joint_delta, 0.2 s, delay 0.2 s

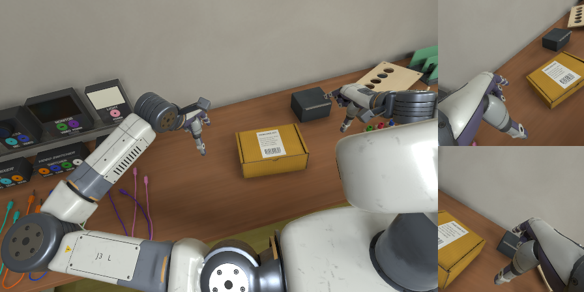R joints 107 55 -103 130 40 -51 83, 533 -94 196, 35 29 -89, 87 26 42, 70, tips 15 -12 123, 15 102 125, 6 43 74, -10 40 66, -21 39 60. L joints 120 82 -102 123 91 -65 43, 473 291 210, -3 -25 -97, -100 10 0, 73, tips 15 13 122, 15 -106 123, 7 -44 74, -9 -41 65, -21 -39 59. Torso joints 589. Base. Camera -57 184 736, 68 10 -73, -1 -99 -14

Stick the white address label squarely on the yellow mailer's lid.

R502501501503502498500499t500500500i500503499r500500499l500500500 Lt499500500i500500500m500500499r500500499l501500500
